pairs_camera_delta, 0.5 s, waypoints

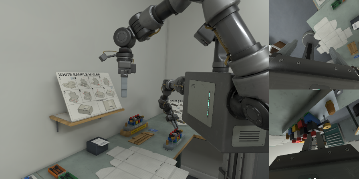R 373 339 1402, 28 79 -55, 91 -3 42, 17. L -44 9 636, -3 99 12, -8 -12 99, 110. Camera 605, 3 -99 -12

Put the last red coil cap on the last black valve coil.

R: position x=+0 y=+3 z=+1 grip=-8 | L: position x=+0 y=+0 z=+0 rotation rx=+0.0 ry=-0.1 rz=+0.0
